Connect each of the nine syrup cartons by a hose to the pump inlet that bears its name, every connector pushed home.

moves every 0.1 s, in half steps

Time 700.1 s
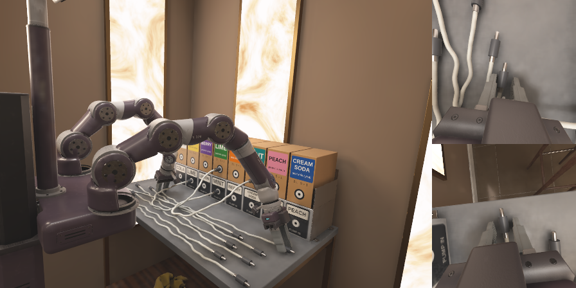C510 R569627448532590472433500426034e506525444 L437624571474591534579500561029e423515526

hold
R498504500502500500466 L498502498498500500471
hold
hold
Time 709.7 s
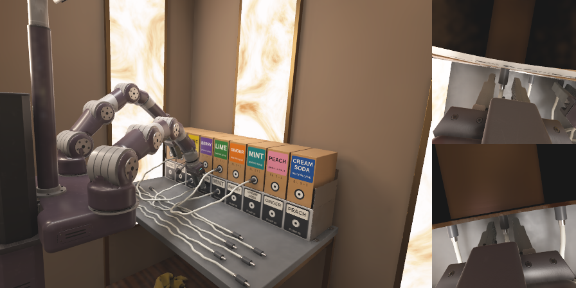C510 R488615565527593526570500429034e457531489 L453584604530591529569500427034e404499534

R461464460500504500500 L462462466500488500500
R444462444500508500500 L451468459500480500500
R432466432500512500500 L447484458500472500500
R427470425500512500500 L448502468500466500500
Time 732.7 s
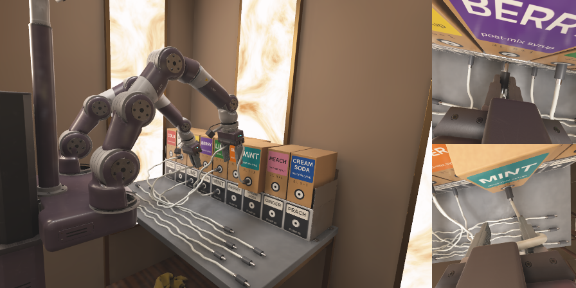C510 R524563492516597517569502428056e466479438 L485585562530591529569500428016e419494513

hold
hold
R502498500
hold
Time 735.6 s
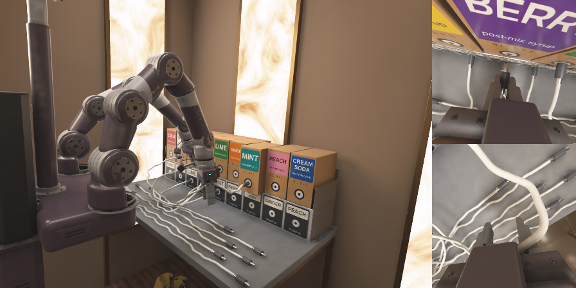C510 R502598471513599503530499405046e465483441 L485585562530591529569500428016e419494513

R484520462502514500500
R484514466502512500500
R485504472500510500500
R486498476500506500500
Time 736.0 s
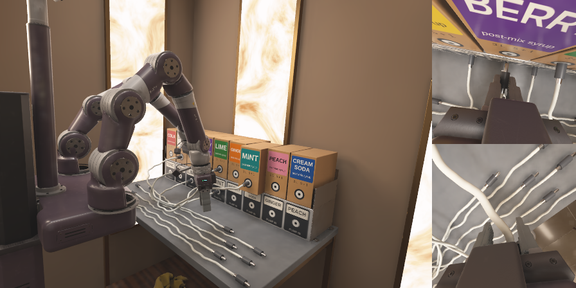C510 R499600465514599503522500403046e465483438 L485585562530591529569500428016e419494513

R484496478500504502500
R487496482
R490496485500502500500
R494496489
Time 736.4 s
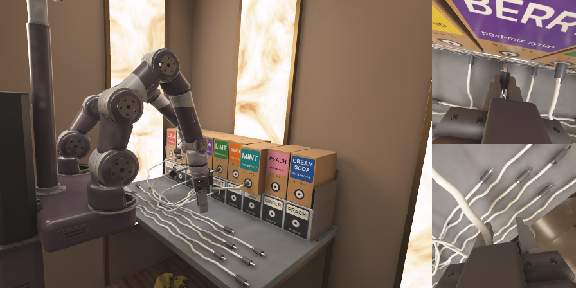C510 R497599462513599503520501402046e463481436 L485585562530591529569500428016e419494513

hold
hold
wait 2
R496498499
hold
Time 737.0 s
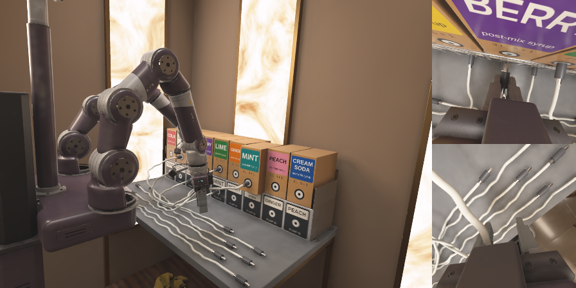C510 R496599461513599503520500402046e463481436 L485585562530591529569500428016e419494513

R496500499
hold
hold
hold
R498498502500500500532
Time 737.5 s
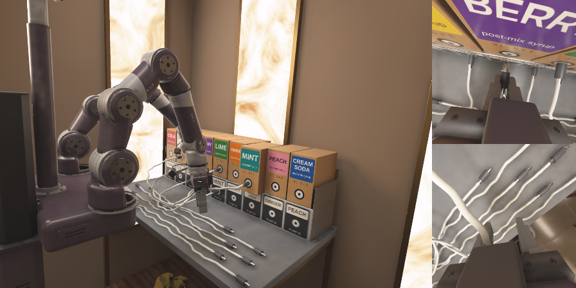C510 R496600461513599503520500402046e463481436 L485585562530591529569500428016e419494513

R499498506
R498498514
R499496520500500498500
R502492524500498498500
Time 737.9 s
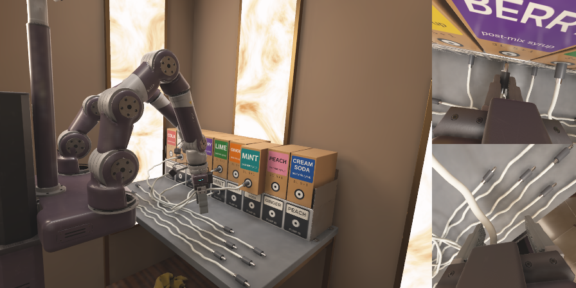C510 R496599465514599503520500402078e463482437 L485585561530591529569500428016e419494513

R504486524499496496500
R506474523501492496500
R508462523503488493500
R511454520503484491500
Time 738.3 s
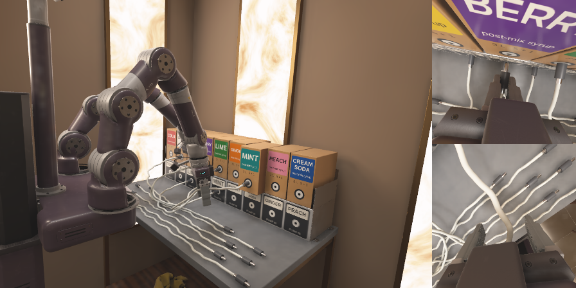C510 R498594470517598504527500404078e460480437 L485585562530591529569500428016e419494513

R518448521502482489500
R524442522504478489500
R530436522506476489500
R531436519506476487500
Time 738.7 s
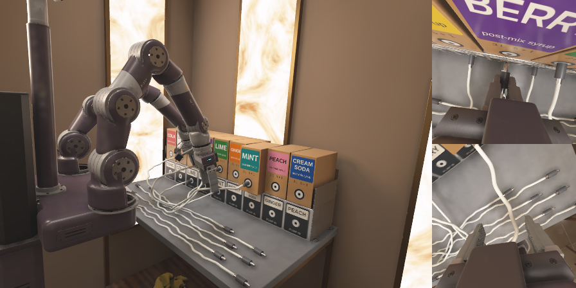C510 R504581475524597511542500409078e456477432 L485585562530591529569500428016e419494513

R531440517506478487500
R522454513505482491500
R513470508503488493500
R507484505
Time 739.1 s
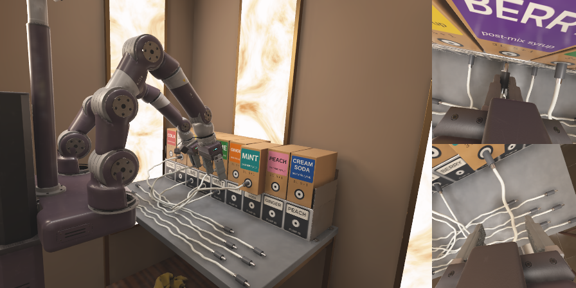C510 R508573477528594517552500415078e453475429 L485585562530591529569500428016e419494513

hold
hold
hold
R509500507502496498478
R525500516503492495500
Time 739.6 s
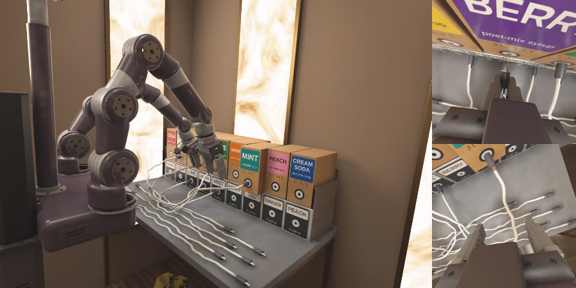C510 R509573478529594517553500415077e453475429 L485585561530591529569500428016e419494513

R548502531508484489500
R564504542512478484500
R575504551514476484500
R578504554516476483500
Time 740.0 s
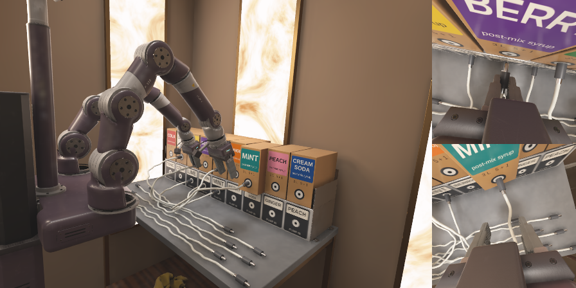C510 R519574485533591526563500422056e461478434 L485585562530591529569500428016e419494513

R573502551516478483500
R562500545514480484500
R546498535510488488500
R531498527507494493500
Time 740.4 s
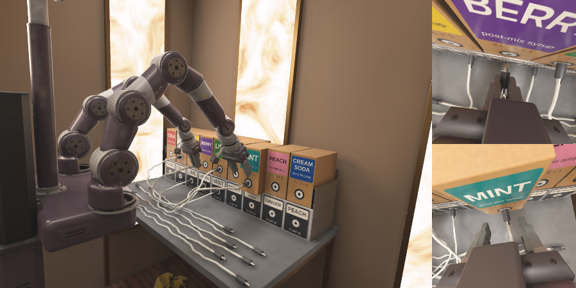C510 R535575496537584540574500432056e469483438 L485585562530591529569500428016e419494513

R518498521505498495500
R511496518504500497500
R508496515504502497500
R506496513
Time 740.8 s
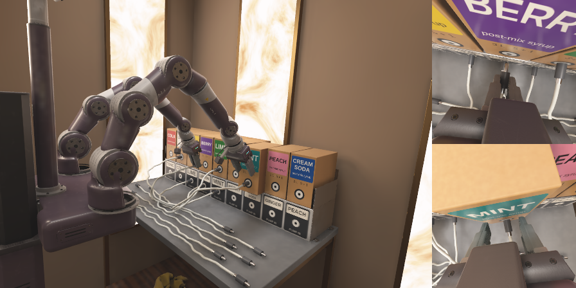C510 R538575500539582542574500433056e472485440 L485585562530591529569500428016e419494513

R506498511502504498500
R506496511
R510496515504504497500
R515496518504504497500
